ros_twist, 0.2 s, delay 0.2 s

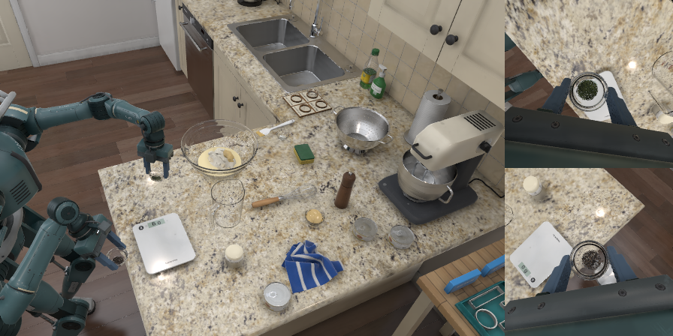R 448 -325 226, 49 -12 -86, -24 -97 1, 57. L 543 37 185, -4 -9 -100, 92 -40 0, 57. Base. Camera 686 -1012 1240, 13 70 -70, 99 -13 5

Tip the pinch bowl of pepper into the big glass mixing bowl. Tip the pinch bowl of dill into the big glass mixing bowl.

right_twist: {linear: {x: 0.000, y: 0.000, z: 0.000}, angular: {x: 0.00, y: 0.00, z: 0.00}}
right_gripper: {position: 0.048}
left_twist: {linear: {x: 0.000, y: 0.000, z: 0.000}, angular: {x: 0.00, y: 0.00, z: 0.00}}
left_gripper: {position: 0.048}
cmd_vel: {linear: {x: 0.000, y: 0.000}, angular: {z: 0.00}}
